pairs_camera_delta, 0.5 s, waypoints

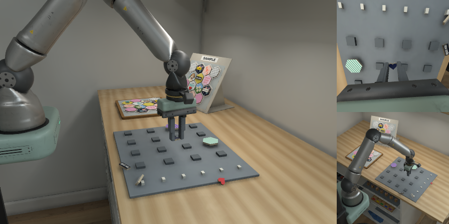R 26 74 848, 1 95 32, -91 14 -39, 21. Camera 1230, 0 -95 -32

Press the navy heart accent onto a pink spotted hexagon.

position x=-65 y=-67 z=+182 rotation rx=+0.0 ry=-24.8 rz=-8.0 grip=-8
